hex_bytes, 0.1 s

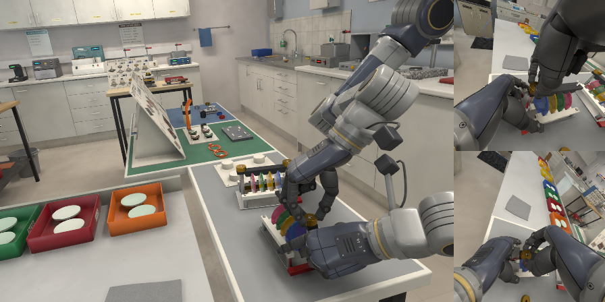R 122 312 475, 0 100 -1, -99 0 12, 15, tips 12 31 123, 25 60 125, 5 61 124, -10 43 56, -22 42 51. L 121 377 479, -21 64 74, 97 1 26, 61, tips 15 4 125, 16 -99 126, 6 -45 63, -11 -43 56, -22 -42 51. Base. Camera 1274, -3 35 94, 100 8 0

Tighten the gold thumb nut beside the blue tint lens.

7F88017FF7FF804872FEB800800800800800800800800800800800800800800800800800800800800800841800800800800800800800800800800800800800800800800800800
